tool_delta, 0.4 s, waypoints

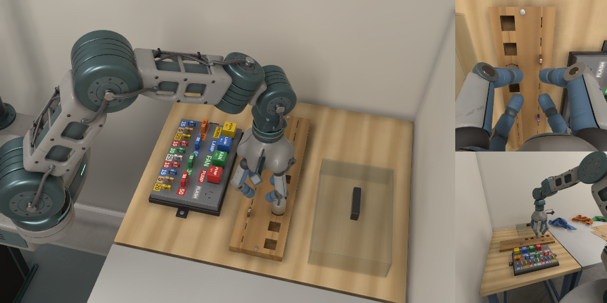R 78 940 734, -1 100 0, -51 -1 86, 40, tips 0 -29 158, 29 0 158, 0 30 158, -30 0 157. Base. Camera 1833, 1 75 66, 100 -1 0

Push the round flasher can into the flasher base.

R475472522501499500499t500500500i500500500m500500500r500500501 B500500500
